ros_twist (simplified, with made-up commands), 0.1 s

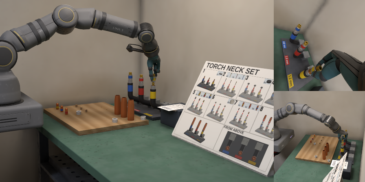R 681 4 176, 0 0 -100, 86 50 0, 7, tips 13 24 105, 13 50 105, 6 37 53. Base. Camera -169 -1265 396, 51 84 -18, 86 -52 1

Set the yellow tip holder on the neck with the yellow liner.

twist: {linear: {x: 0.004, y: 0.005, z: -0.015}, angular: {x: 0.00, y: 0.00, z: 0.00}}
gripper: {position: 0.000}
thumb: {thumb_x: 0.000, thumb_y: 0.000, thumb_z: 0.000}
index: {index_x: 0.000, index_y: 0.000, index_z: 0.000}
middle: {middle_x: 0.000, middle_y: 0.000, middle_z: 0.000}
cmd_vel: {linear: {x: 0.000, y: 0.000}, angular: {z: 0.00}}
